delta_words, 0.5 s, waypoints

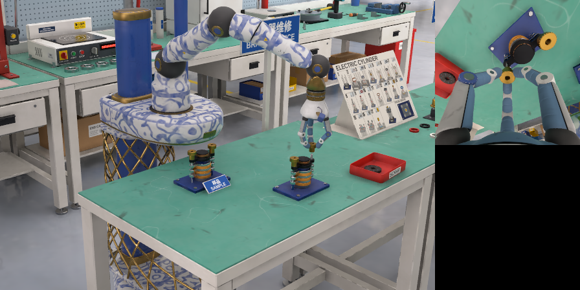R 311 700 1890, -1 100 -1, -90 0 43, 22, tips 0 -19 146, 16 10 146, -16 9 146. Base. Camera 848, 0 35 94, 100 -1 0

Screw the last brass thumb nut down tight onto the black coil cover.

R down 6 tipaway 0 close 15t500511495i486492492m515491492 B500500500
